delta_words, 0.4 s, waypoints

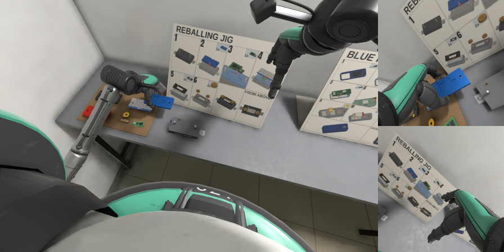R 199 270 297, 0 100 0, 25 0 97, 96, tips 15 -12 123, 21 106 124, 4 106 125, -13 107 122, -28 104 102. L -138 475 398, 0 100 1, -25 1 -97, 46, tips 15 -16 124, 24 -78 125, 7 -78 125, -10 -41 57, -21 -40 52. Base. Camera 567, -1 87 50, 100 1 0

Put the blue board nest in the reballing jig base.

R right 0 L right 88 down 7 near 40 tipaway 0 close 15t502476495i499512498m500512497r499499499l500499499 B500500500
